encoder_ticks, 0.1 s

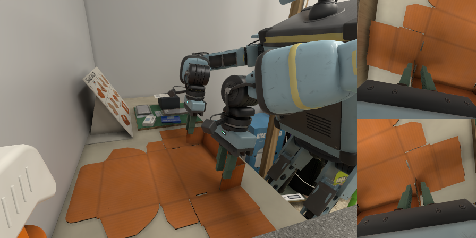R joints 102 34 -87 110 73 -89 82, 472 -127 72, 13 -1 -99, -10 -99 0, 24. L joints 125 32 -115 110 85 -68 81, 477 138 72, 14 1 -99, 5 -100 0, 24. Torso joints 441. Base. Camera 704 481 377, -27 -89 -38, -96 30 -1
3205,2438,1061,3303,2878,1033,2976,24,3471,2413,736,3304,3017,1277,2974,24,441,0,0,2048

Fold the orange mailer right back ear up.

3233,2455,1092,3259,2933,1012,2902,24,3488,2395,770,3244,3082,1239,2907,24,441,0,0,2048
